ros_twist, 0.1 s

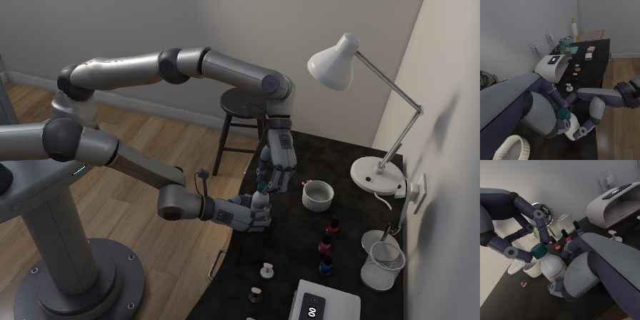R 679 279 823, 13 92 -38, 99 -14 0, 35, tips 17 23 137, 24 74 137, 5 75 137, -14 73 134. L 682 282 901, -16 -27 -95, -87 50 1, 28, tips 17 -29 137, 24 -74 138, 6 -73 138, -11 -31 88. Camera 1032 -367 1631, -42 62 -66, 81 59 5

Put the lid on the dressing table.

right_twist: {linear: {x: 0.000, y: 0.000, z: 0.000}, angular: {x: 0.00, y: 0.00, z: 0.00}}
right_gripper: {position: 0.021}
right_thumb: {thumb_x: 0.000, thumb_y: 0.000, thumb_z: 0.000}
right_index: {index_x: 0.000, index_y: 0.000, index_z: 0.000}
right_middle: {middle_x: 0.000, middle_y: 0.000, middle_z: 0.000}
right_ring: {ring_x: 0.000, ring_y: 0.000, ring_z: 0.000}
left_twist: {linear: {x: 0.000, y: 0.000, z: 0.000}, angular: {x: 0.00, y: 0.00, z: 0.00}}
left_gripper: {position: 0.024}
left_thumb: {thumb_x: 0.000, thumb_y: 0.043, thumb_z: 0.001}
left_index: {index_x: 0.000, index_y: 0.000, index_z: 0.000}
left_middle: {middle_x: 0.000, middle_y: 0.010, middle_z: 0.000}
left_ring: {ring_x: 0.000, ring_y: 0.000, ring_z: 0.000}
